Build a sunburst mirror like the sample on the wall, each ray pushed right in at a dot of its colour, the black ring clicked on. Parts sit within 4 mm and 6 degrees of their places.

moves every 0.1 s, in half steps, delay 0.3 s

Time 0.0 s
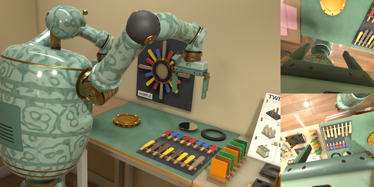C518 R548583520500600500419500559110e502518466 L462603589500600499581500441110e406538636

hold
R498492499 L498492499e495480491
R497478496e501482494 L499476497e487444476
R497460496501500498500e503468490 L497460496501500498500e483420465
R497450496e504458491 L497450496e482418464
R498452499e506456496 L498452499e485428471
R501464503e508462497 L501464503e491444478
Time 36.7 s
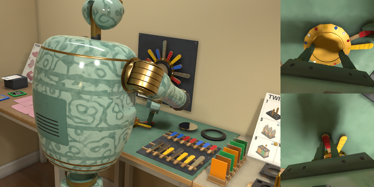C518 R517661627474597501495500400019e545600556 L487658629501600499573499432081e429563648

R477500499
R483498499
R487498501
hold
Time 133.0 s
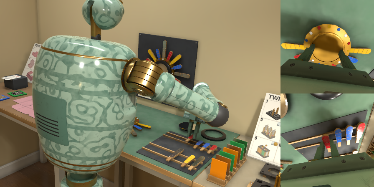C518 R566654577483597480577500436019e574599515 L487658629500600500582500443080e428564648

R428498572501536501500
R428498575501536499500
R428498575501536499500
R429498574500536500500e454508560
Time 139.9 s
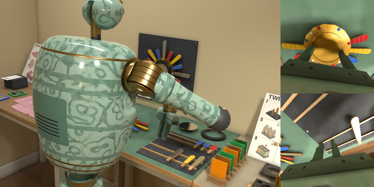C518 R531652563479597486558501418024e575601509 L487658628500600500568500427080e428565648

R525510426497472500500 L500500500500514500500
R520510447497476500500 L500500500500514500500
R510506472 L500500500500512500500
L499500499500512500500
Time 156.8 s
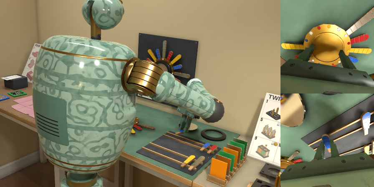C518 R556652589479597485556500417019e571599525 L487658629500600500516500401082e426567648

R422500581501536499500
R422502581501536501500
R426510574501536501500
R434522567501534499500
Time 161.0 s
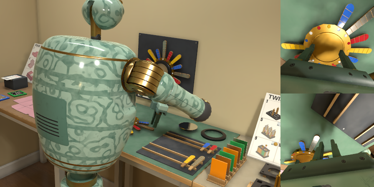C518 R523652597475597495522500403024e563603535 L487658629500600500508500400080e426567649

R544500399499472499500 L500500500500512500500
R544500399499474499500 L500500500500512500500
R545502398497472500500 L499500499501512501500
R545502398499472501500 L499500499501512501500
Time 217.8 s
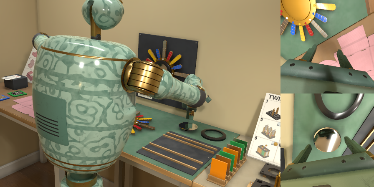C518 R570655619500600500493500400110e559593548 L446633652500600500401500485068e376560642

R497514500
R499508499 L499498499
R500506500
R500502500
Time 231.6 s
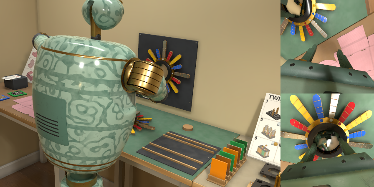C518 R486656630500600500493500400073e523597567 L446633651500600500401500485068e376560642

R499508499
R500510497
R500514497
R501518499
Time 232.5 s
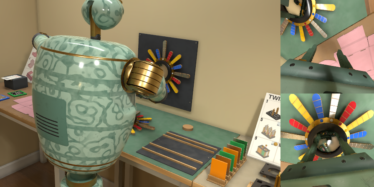C518 R487657630500600500493500400073e522597567 L446633651500600501401500485068e376560642

hold
hold
R501514499
R501506499
R501500499
R501496499
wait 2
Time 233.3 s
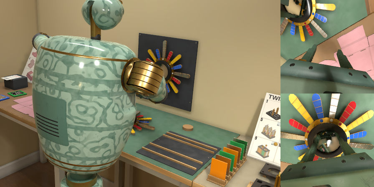C518 R487657630500600500493500400073e522598567 L446633651500600500401500485068e376560642

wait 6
R501498499
R501498499500500500490
hold
hold
hold
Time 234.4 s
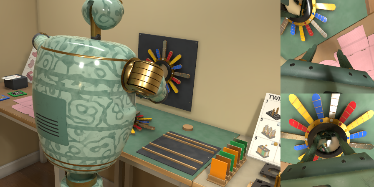C518 R487657630500600500493500400073e523598567 L446633652500600500401500485068e376560642

R499496499
R499478499
R502458496
R514440485
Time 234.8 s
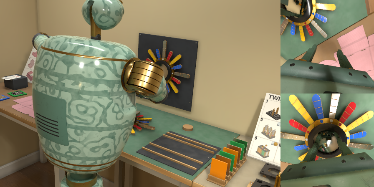C518 R487657630500600500493500400063e523598567 L446633651500600500401500485068e376560642

R527432468
R544428450
R556430437
R562444431
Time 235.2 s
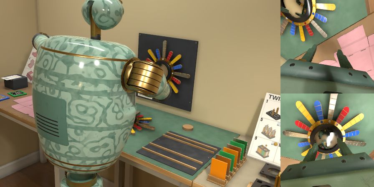C518 R488647628500600501493501400063e526595567 L446633652500600500401500485068e376560642

R563462430
R564482427
R565494426e573500440
R565500426e567504434
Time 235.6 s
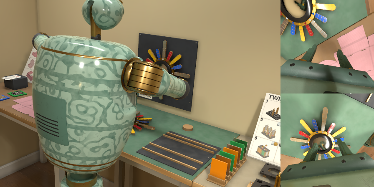C518 R500635615500600501493501400063e544590562 L446633651500600500401500485068e376560642

R565500426e563502433
R564502427e561500430
R565502429e555500424
R565500429e550498421
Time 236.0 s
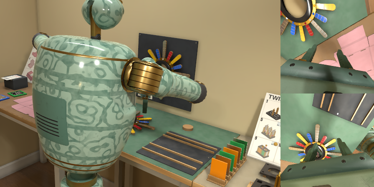C518 R513633600500600501493501400063e560589549 L446633651500600500401500485068e376560642

R564500427e547498415
R564502427e542498412
R565500429e535496407
R560500433
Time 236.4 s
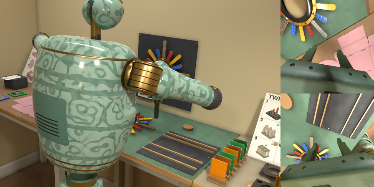C518 R526633586500600501493501400063e572589533 L446633651500600500401500485068e376560642

R551500441
R539502454
R529500466
R515500481
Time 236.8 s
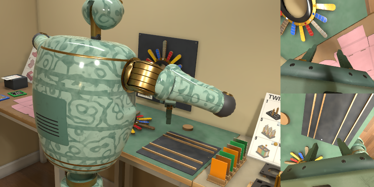C518 R538633571499600501493500400063e579589514 L446633651500600500401500485068e376560642

hold
hold
R500500500
hold
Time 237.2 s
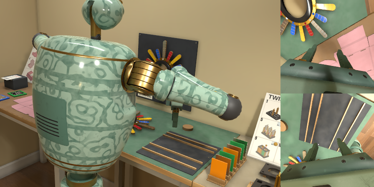C518 R544633565499600500493500400063e581587504 L446633651500600500401500485068e376560642

hold
hold
hold
hold
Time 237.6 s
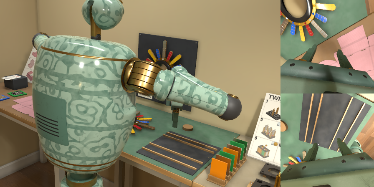C518 R544633565499600500493500400063e581587504 L446633651500600500401500485068e376560642

hold
hold
hold
hold
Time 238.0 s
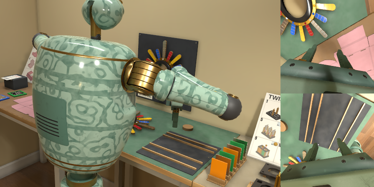C518 R544633565499600500493500400063e581587504 L446633651500600500401500485068e376560642

done
